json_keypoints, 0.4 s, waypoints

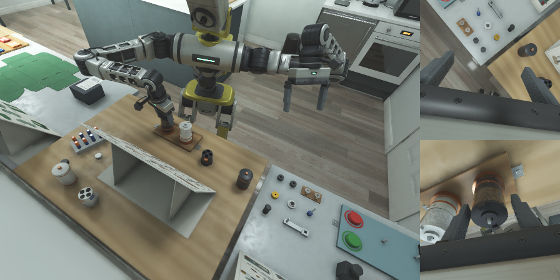R 294 -132 89, -14 8 -99, -49 -87 0, 65. L 337 373 303, 45 16 -88, 34 -94 0, 110. Base. Camera 901 141 704, -65 -7 -75, -19 98 7
{"right": {"points": [310.7, -141.7, 207.0, 314.5, -94.5, 88.7, 272.9, -169.1, 88.5]}, "left": {"points": [283.1, 353.2, 408.8, 359.6, 311.8, 303.7, 314.9, 433.8, 303.3]}, "base": [0.0, 0.0, 0.000]}

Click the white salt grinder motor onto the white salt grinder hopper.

{"right": {"points": [314.8, -143.9, 240.1, 319.1, -96.0, 122.1, 276.2, -169.9, 121.5]}, "left": {"points": [283.1, 353.4, 408.8, 359.5, 311.9, 303.7, 314.8, 434.0, 303.4]}, "base": [-0.1, 0.0, 0.000]}
